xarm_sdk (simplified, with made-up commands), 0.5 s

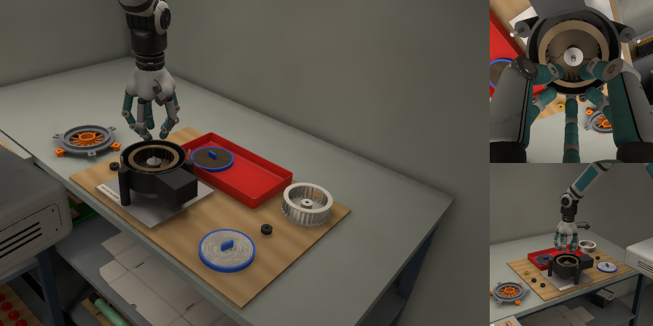R 551 160 177, 0 0 -100, -6 100 0, 39, tips 0 -28 146, 26 -8 146, 16 22 146, -16 23 147, -26 -9 147. Base. Camera -59 -485 652, 71 46 -53, 58 -81 7
arm.set_servo_cartesian([551.4, 160.0, 176.5, 180.0, 0.0, -176.7])
arm.set_gripper_position(212)
arm.move_thumb(0.0, -28.2, 146.4)
arm.move_index(26.3, -8.4, 146.3)
arm.move_middle(16.0, 21.9, 146.2)
arm.move_ring(-16.3, 22.7, 146.9)
arm.move_little(-26.4, -9.0, 146.6)
base.move(0.0, 0.0, 0.0)

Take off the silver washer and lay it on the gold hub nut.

arm.set_servo_cartesian([541.4, 150.0, 163.7, 179.9, 0.0, -179.6])
arm.set_gripper_position(208)
arm.move_thumb(0.0, -26.2, 147.4)
arm.move_index(26.3, -7.9, 147.3)
arm.move_middle(16.1, 22.0, 147.3)
arm.move_ring(-15.7, 22.7, 147.9)
arm.move_little(-26.4, -8.4, 147.6)
